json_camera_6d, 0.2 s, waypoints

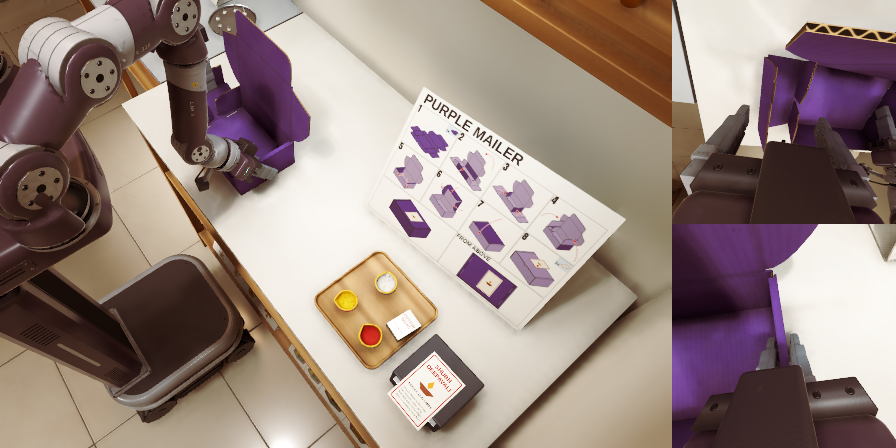R -160 -126 1091, 53 13 84, 62 62 -49, 19. L -327 -357 1118, 8 57 82, 62 62 -48, 94. Base. Camera 917, -1 -49 -87
{"right": {"position": [-0.160, -0.126, 1.091], "rotation": [0.579, -0.777, -0.247, 0.619, 0.616, -0.487], "gripper": 0.019}, "left": {"position": [-0.327, -0.357, 1.118], "rotation": [0.783, -0.543, 0.302, 0.617, 0.620, -0.484], "gripper": 0.094}, "base": [0.000, 0.000, 0.000]}

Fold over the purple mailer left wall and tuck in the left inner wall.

{"right": {"position": [-0.159, -0.123, 1.094], "rotation": [0.570, -0.780, -0.258, 0.616, 0.613, -0.494], "gripper": 0.019}, "left": {"position": [-0.322, -0.333, 1.165], "rotation": [0.784, -0.544, 0.298, 0.615, 0.621, -0.485], "gripper": 0.094}, "base": [0.000, 0.000, 0.000]}
